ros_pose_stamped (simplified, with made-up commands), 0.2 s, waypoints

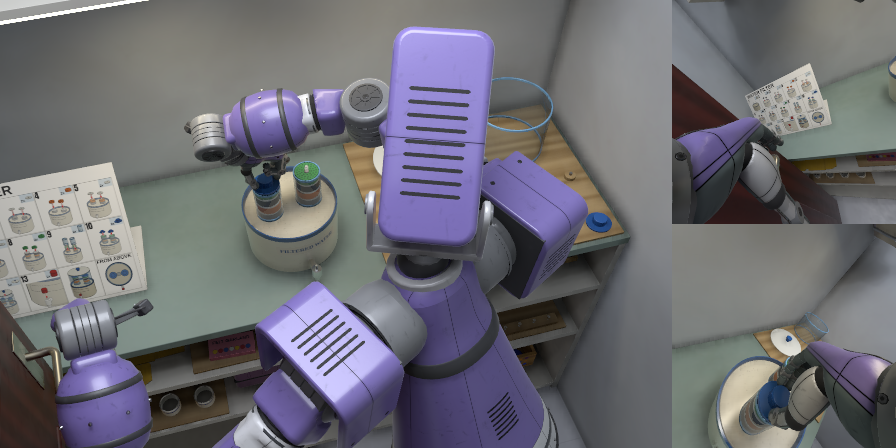R 550 -86 236, 0 0 -100, -5 -100 0, 34, tips 16 22 125, 24 71 125, 6 71 126, -10 42 58. L 392 376 312, 0 0 -100, -100 0 0, 96, tips 15 12 123, 21 -106 124, 4 -106 125, -13 -107 122. Base. Camera -299 445 1307, 48 -40 -78, -67 -74 -3
right_pose: {position: {x: 0.5505, y: -0.0861, z: 0.2358}, orientation: {x: 1.000, y: -0.024, z: 0.000, w: 0.002}}
right_gripper: {position: 0.0339}
right_thumb: {thumb_x: 0.0157, thumb_y: 0.0220, thumb_z: 0.1248}
right_index: {index_x: 0.0240, index_y: 0.0705, index_z: 0.1254}
right_middle: {middle_x: 0.0065, middle_y: 0.0712, middle_z: 0.1255}
right_ring: {ring_x: -0.0098, ring_y: 0.0418, ring_z: 0.0580}
left_pose: {position: {x: 0.3922, y: 0.3759, z: 0.3117}, orientation: {x: 0.707, y: -0.707, z: 0.000, w: 0.000}}
left_gripper: {position: 0.0960}
left_thumb: {thumb_x: 0.0150, thumb_y: 0.0120, thumb_z: 0.1231}
left_index: {index_x: 0.0211, index_y: -0.1056, index_z: 0.1242}
left_middle: {middle_x: 0.0040, middle_y: -0.1062, middle_z: 0.1253}
left_ring: {ring_x: -0.0126, ring_y: -0.1069, ring_z: 0.1215}
base: {forward: 0.0000, left: 0.0000, turn_left: 0.000}

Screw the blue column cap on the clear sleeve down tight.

right_pose: {position: {x: 0.5508, y: -0.0866, z: 0.2373}, orientation: {x: 1.000, y: 0.030, z: 0.000, w: 0.002}}
right_gripper: {position: 0.0384}
right_thumb: {thumb_x: 0.0147, thumb_y: 0.0200, thumb_z: 0.1248}
right_index: {index_x: 0.0240, index_y: 0.0736, index_z: 0.1254}
right_middle: {middle_x: 0.0065, middle_y: 0.0742, middle_z: 0.1255}
right_ring: {ring_x: -0.0098, ring_y: 0.0398, ring_z: 0.0645}
left_pose: {position: {x: 0.3922, y: 0.3760, z: 0.3116}, orientation: {x: 0.707, y: -0.707, z: 0.000, w: 0.000}}
